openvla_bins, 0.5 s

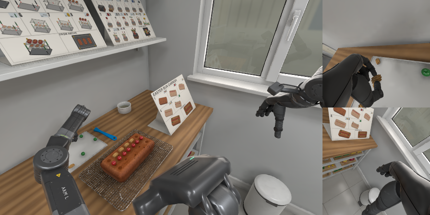R 373 55 541, 0 85 52, 5 -52 85, 96, tips 15 -12 123, 21 106 124, 4 106 125, -13 107 122, -28 104 102. L -509 197 858, -3 86 51, 98 -8 19, 5, tips 18 -32 106, 18 -61 108, 7 -44 65, -9 -41 58, -21 -40 52. Base. Camera 679, 0 -86 -52

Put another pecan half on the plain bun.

128 128 129 128 128 128 255 128 128 128 128 128 128 128 128 128 128 128 128 128 128 128 212 95 98 127 149 161 0 128 128 128 128 128 128 128 127 127 128 127 127 128 127 127 128 128 128
